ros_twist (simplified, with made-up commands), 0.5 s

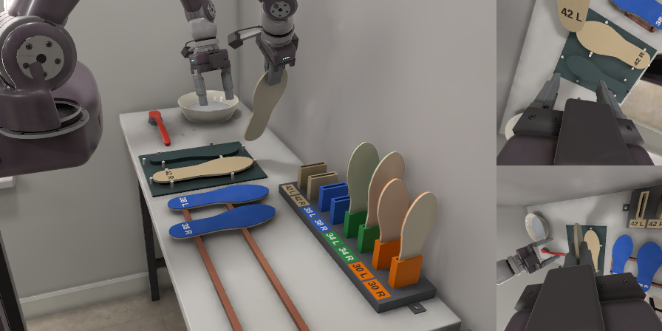R 537 48 271, 16 50 -85, 12 -87 -49, 9. L 462 254 161, 8 -28 -96, -96 -26 -1, 71. Base. Camera 117 -947 598, 30 84 -46, 94 -34 0

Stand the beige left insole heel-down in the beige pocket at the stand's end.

right_twist: {linear: {x: 0.079, y: -0.127, z: 0.086}, angular: {x: -0.62, y: -0.08, z: -0.18}}
right_gripper: {position: 0.000}
left_twist: {linear: {x: -0.001, y: 0.008, z: 0.001}, angular: {x: 0.50, y: 0.14, z: 0.02}}
left_gripper: {position: 0.071}
cmd_vel: {linear: {x: 0.000, y: 0.000}, angular: {z: 0.000}}
